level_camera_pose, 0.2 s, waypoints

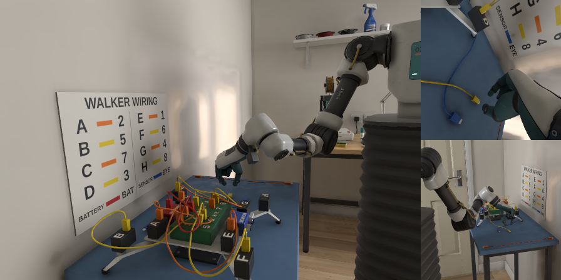R 52 271 779, 9 91 40, -97 0 23, 9, tips 15 30 124, 15 64 126, 7 44 74, -10 40 66, -22 39 59. Base. Camera 324, -1 16 99, 100 4 0
R513568445509591540403500523009t500500500i500500500m500500500r500500500l500500500 B500500500

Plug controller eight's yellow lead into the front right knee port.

R513574445509591540403500522009t500501500
